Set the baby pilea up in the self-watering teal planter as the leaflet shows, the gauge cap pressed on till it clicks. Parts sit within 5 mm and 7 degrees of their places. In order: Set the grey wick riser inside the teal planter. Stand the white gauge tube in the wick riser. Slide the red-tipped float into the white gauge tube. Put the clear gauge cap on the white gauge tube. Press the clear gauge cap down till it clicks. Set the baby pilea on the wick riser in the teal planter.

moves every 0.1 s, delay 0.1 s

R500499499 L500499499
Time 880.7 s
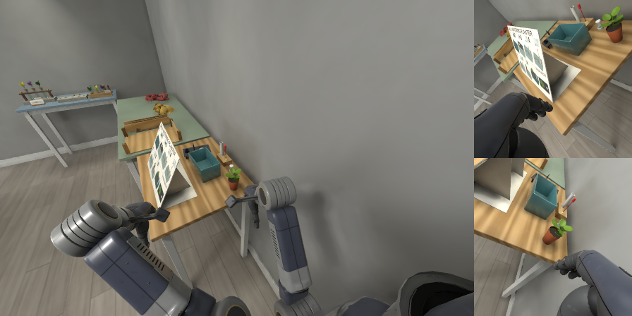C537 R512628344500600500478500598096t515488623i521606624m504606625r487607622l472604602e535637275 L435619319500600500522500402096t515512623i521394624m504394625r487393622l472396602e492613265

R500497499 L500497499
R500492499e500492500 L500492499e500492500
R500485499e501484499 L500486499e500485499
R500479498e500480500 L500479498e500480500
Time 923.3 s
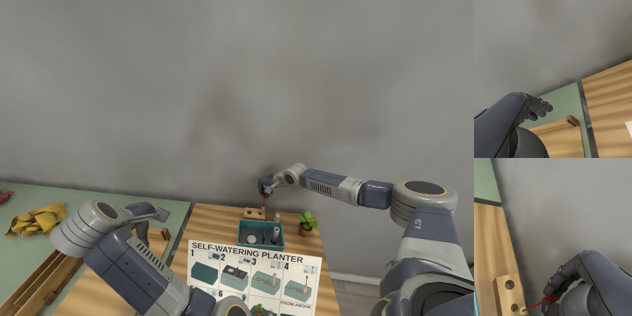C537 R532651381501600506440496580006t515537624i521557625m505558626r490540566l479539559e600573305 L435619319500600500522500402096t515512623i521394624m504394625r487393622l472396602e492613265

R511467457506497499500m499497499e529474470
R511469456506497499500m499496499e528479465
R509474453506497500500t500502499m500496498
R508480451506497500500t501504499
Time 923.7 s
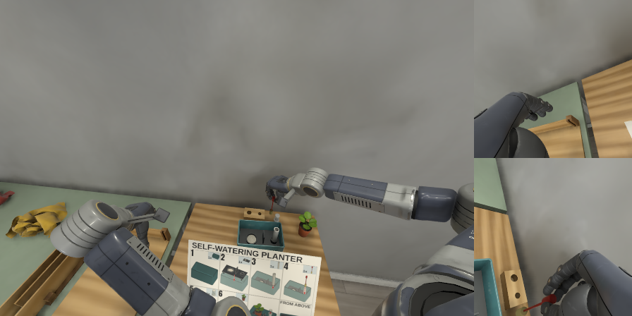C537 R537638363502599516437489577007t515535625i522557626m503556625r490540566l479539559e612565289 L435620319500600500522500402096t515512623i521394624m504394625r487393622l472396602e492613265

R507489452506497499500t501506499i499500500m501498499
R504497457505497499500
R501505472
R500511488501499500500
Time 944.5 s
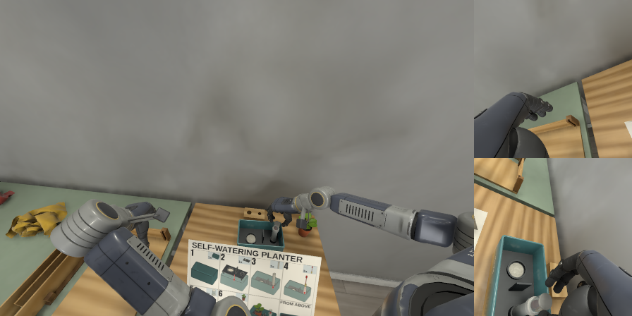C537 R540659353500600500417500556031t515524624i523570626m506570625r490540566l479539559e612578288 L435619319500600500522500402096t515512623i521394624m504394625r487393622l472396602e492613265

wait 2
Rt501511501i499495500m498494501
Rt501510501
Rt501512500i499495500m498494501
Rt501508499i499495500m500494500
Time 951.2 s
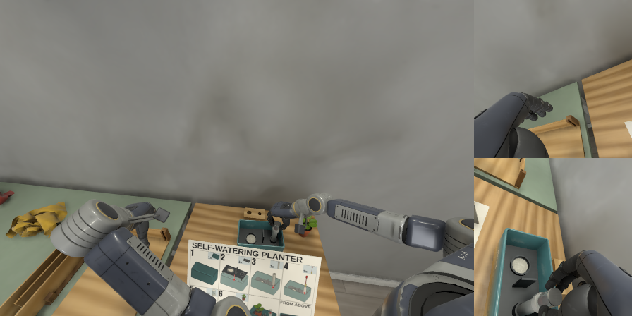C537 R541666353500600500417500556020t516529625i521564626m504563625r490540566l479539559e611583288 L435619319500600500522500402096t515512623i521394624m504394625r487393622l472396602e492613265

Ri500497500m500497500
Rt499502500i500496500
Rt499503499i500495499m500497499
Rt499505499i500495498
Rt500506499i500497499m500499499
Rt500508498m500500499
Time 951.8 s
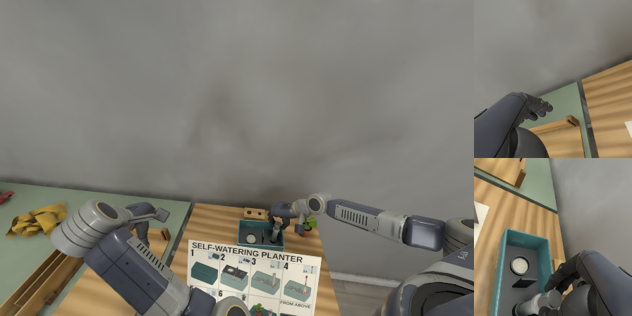C537 R541666353500600500417500556018t515528625i521561625m504561625r490540566l479539559e611583288 L435619319500600500522500402096t515512623i521394624m504394625r487393622l472396602e492613265

Rt500509498i499499499m501501499
R499498499
R499494499
R499493499
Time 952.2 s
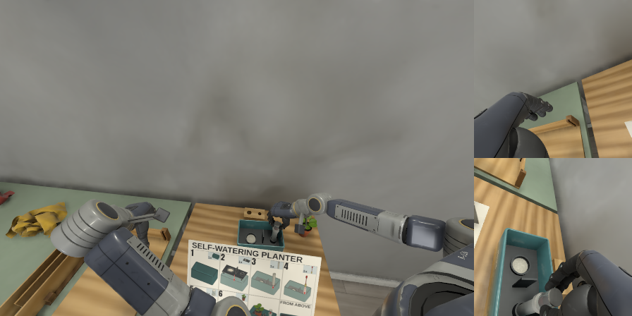C537 R540666353500600500417500556018t515531624i521564625m505564625r490540566l479539559e611582288 L435619319500600500522500402096t515512623i521394624m504394625r487393622l472396602e492613265

hold
R499498498
hold
hold
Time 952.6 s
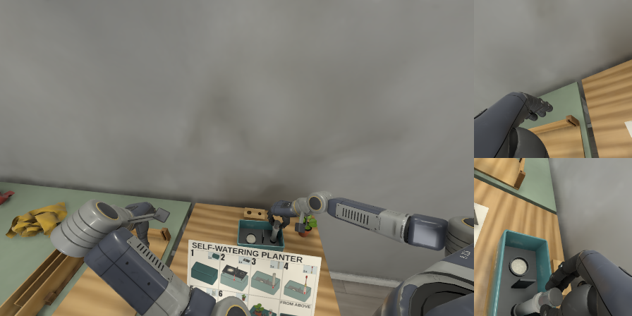C537 R541664353500600500417500556018t515531624i521564625m505564625r490540566l479539559e611581288 L435619319500600500522500402096t515512623i521394624m504394625r487393622l472396602e492613265

hold
R499503498
R499506498
R500505498
hold
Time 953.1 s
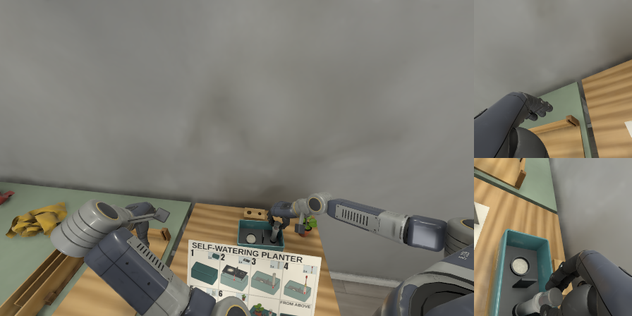C537 R540666353500600500417500556018t515531624i521564625m505564625r490540566l479539559e611583288 L435619319500600500522500402096t515512623i521394624m504394625r487393622l472396602e492613265

hold
R499499499499500499500
hold
R499499499500500500500
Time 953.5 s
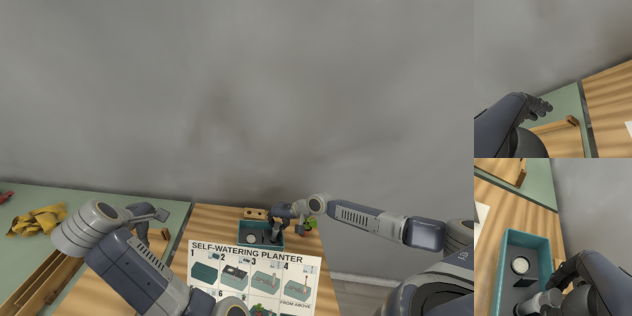C537 R541666353500600499417501556018t515531624i521564625m505564625r490540566l479539559e611582289 L435619319500600500522500402096t515512623i521394624m504394625r487393622l472396602e492613265

hold
Rt499499500i500498500m499498500
Rt499494501i501504502m499500501r500500501
Rt499482502i501518503m499512503r500498512l501499504
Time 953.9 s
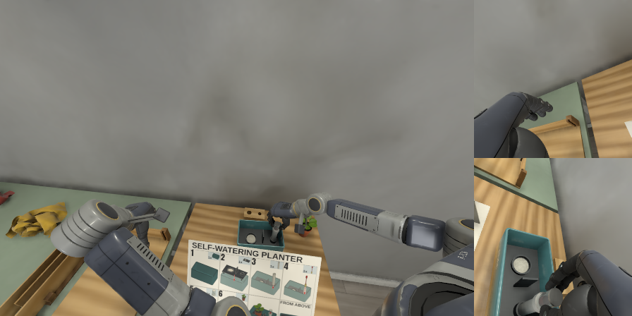C537 R541666353500600499417501556020t514529625i521565626m504564625r490540566l479539559e611583288 L435619319500600500522500402096t515512623i521394624m504394625r487393622l472396602e492613265

Rt500469501i500529501m500526503r499507537l501501526
Rt501467498i500530498m500530501r496541552l497524546
Rt501475497i500524496m501528498r498568538l491557538
Ri500513497m500518497l492561514
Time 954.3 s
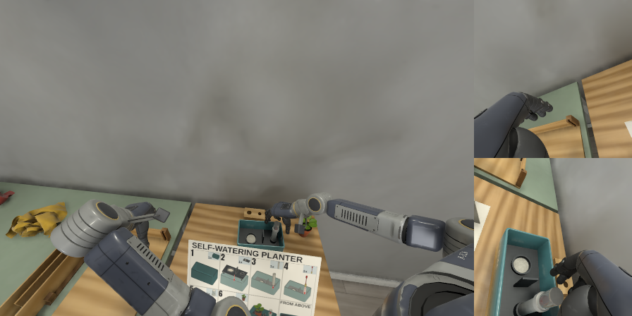C537 R541666353500600499417501556090t515493624i521600626m504597628r487578622l475564608e611583288 L435619319500600500522500402096t515512623i521394624m504394625r487393622l472396602e492613265

Rr500524500l497536497
Rr500508499l501512495
Rl501505497
hold
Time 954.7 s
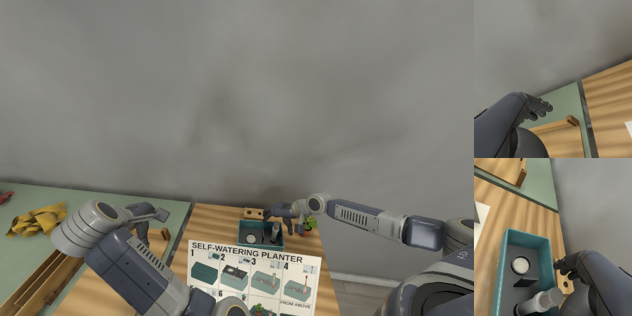C537 R541666353500600499417501556096t515488623i521606624m504606626r487607622l473601604e611583288 L435619319500600500522500402096t515512623i521394624m504394625r487393622l472396602e492613265

hold
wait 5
R499491499t500508502i500495502m500495500r500495500l500496502e501492502
R499481499
R499475499t500506501i500495501m500496500
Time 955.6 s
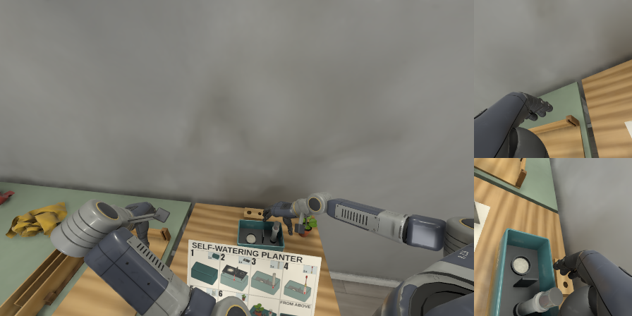C537 R541663353500600499417501556096t515492624i521603625m504603625r487604622l473599605e612579289 L435619319500600500522500402096t515512623i521394624m504394625r487393622l472396602e492613265

R500474498t500501500m500501500r500496499
R505476498502499499500t500505501i500499500m500499500
R511480498505497497500t500501500i500499500m500497500r500498500e506487491
R520488498508494495500t500503500m500499500e509491484
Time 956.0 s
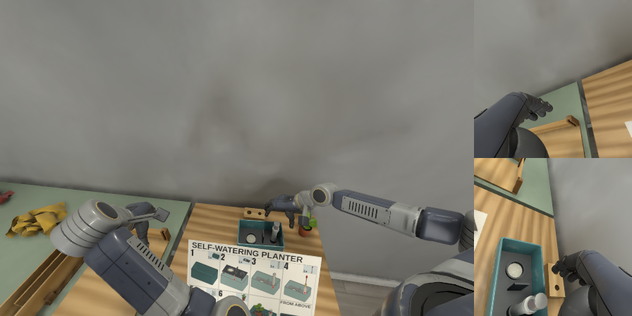C537 R543653353501600502417500555088t515498625i521599626m504601625r487599621l473596606e614573286 L435619319500600500522500402096t515512623i521394624m504394625r487393622l472396602e492613265

R528498497511492494500t500508501i500496501m500499500e510499478
R530505496513492493500t500501500i499500500m500499500e510509473
R529510494514491493500t500495499i500500499m500498500e509515470
R527515494514491494500e507517470
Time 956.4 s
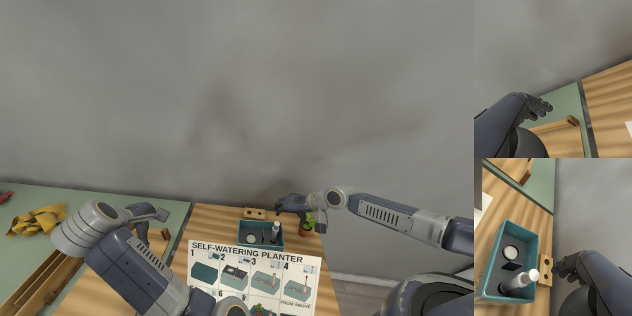C537 R555653353510598520411500545082t515501625i521597626m504599625r487599622l473596606e619576274 L435619319500600500522500402096t515512623i521394624m504394625r487393622l472396602e492613265

R525519493514491494500e504523469
R523524492514491494500t500499500
R521527492514492495500l499502499
R521527492514492495500
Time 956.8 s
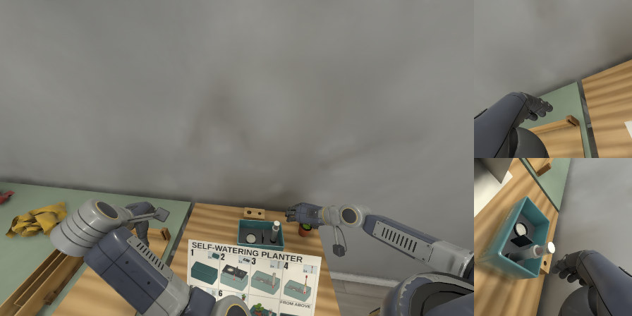C537 R566662351513590542405499532087t515496624i521597625m504598625r487599622l473596606e619589258 L435619319500600500522500402096t515512623i521394624m504394625r487393622l472396602e492613266

R521527494514491495500
R518525500513491496500
R514523506512493496500
R508518509508495497500e484523500
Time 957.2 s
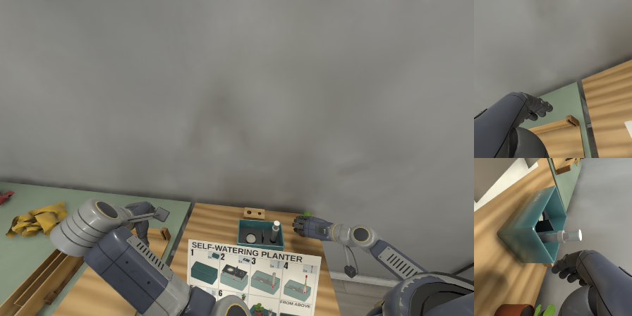C537 R575673351512579561402499520087t515496624i521597625m504598625r487599622l473596607e609609246 L435619320500600500522500402096t515512623i521394624m504394625r487393622l472396602e492613266

R504512508
R501506504501499499500
hold
hold
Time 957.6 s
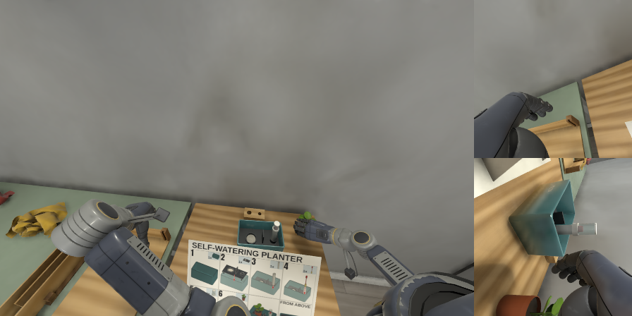C537 R577679354511575565401500517087t515496624i521597625m504598625r487599622l473596607e607612247 L435619319500600500522500402096t515512623i521394624m504394625r487393622l472396602e492613265

hold
R501504505
R502510511
R502513513
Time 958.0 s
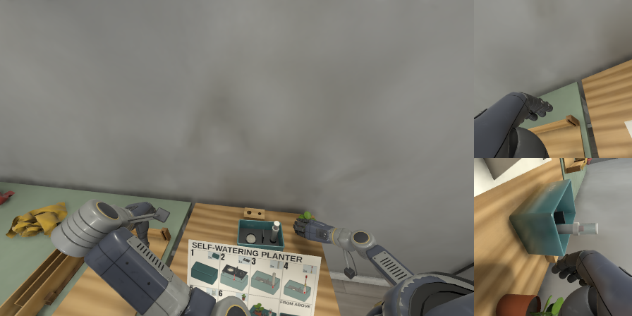C537 R577680356511575565401500517087t515496624i521597625m504598625r487599622l473596607e606614251 L435619320500600500522500402096t515512623i521394624m504394625r487393622l472396602e492613266

R502514512
R502513511
R501512510
R501511510
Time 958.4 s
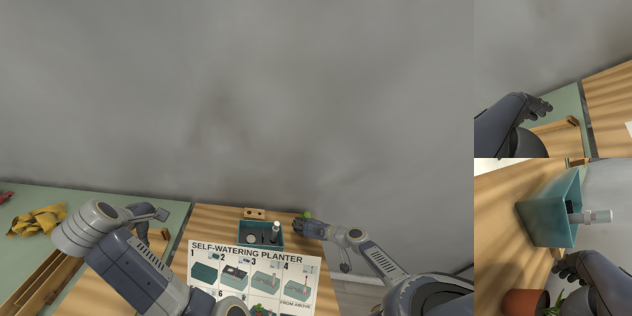C537 R578687362511575565401500517087t515496624i521597625m504598625r487599622l473596607e602618256 L435619319500600500522500402096t515512623i521394624m504394625r487393622l472396602e492613265

R501511510
R501510509
R501508507
R500504503l500502499
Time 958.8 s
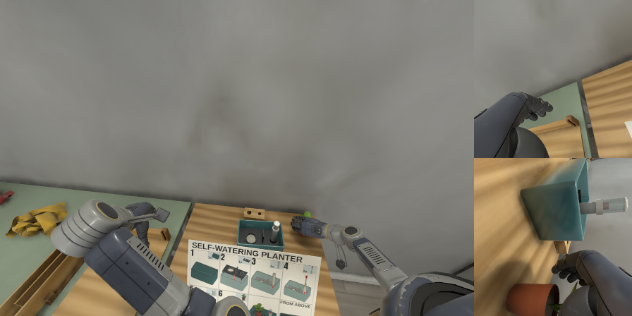C537 R579692366511575565401500517087t515496624i521597625m504598625r487599622l473596607e599620262 L435619319500600500522500402096t515512623i521394624m504394625r487393622l472396602e492613265

hold
Rl499503499
Rl499503499
R500499499
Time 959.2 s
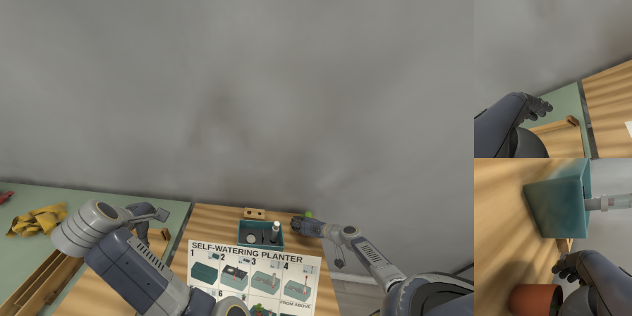C537 R579693367511575565401500517087t515496624i521597625m504598625r487599622l472597606e599620262 L435619319500600500522500402096t515512623i521394624m504394625r487393622l472396602e492613265

Rt501506500i500496500m500493500r500503500l500504498
Rt502513501i500493501
Rt502512501i500493501m500493500r500503500l500504498
Rt502511501i500493501m500493500r500503500l500504498
